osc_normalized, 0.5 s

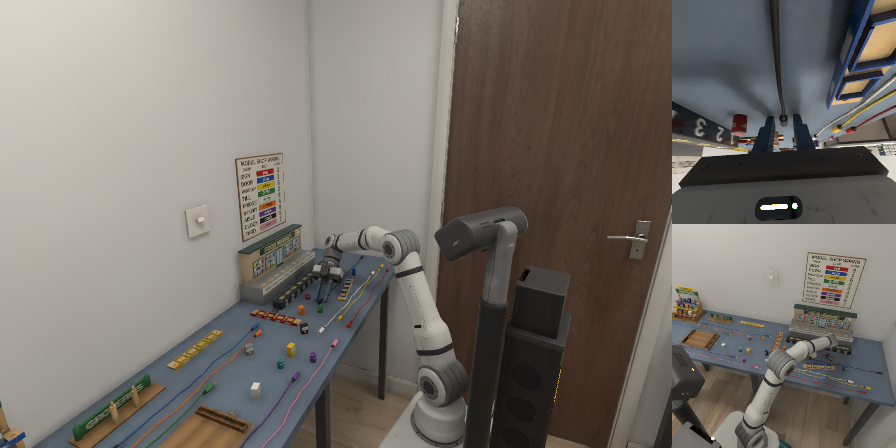R 538 -25 16, -21 67 -72, -96 -30 0, 26. Base. Camera -205 836 622, 59 -76 -27, -79 -61 -1

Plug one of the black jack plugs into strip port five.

[0.002, -0.003, 0.006, 0.008, -0.002, 0.001, 1.00, 0.000, 0.000, 0.000]
